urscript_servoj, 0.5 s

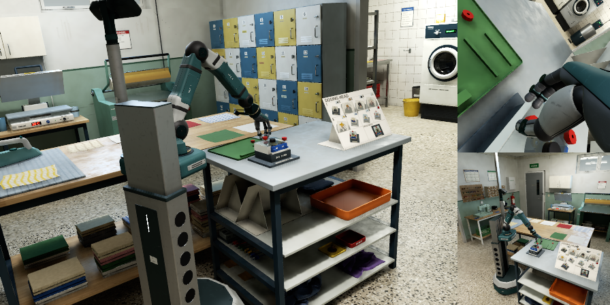R joints 14 20 120 2 -9, 569 -119 115, 0 -10 -99, 99 -12 1, 29, tips 16 25 124, 24 69 125, 6 69 125. Torso joints 641. Base. Camera -1038 -1169 624, 74 60 -29, 61 -79 -8
servoj([0.2477, 0.3501, 2.0963, 0.0314, -0.1619])
rq_move(177)
set_thumb([0.016, 0.025, 0.124])
set_index([0.024, 0.069, 0.125])
set_middle([0.006, 0.069, 0.125])
set_torso([0.641])
set_base([0.000, 0.000, 0.0000])

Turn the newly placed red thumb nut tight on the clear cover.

servoj([0.2512, 0.3233, 2.1501, -0.0336, -0.4500])
rq_move(176)
set_thumb([0.015, 0.024, 0.124])
set_index([0.024, 0.070, 0.125])
set_base([0.000, 0.000, -0.0003])
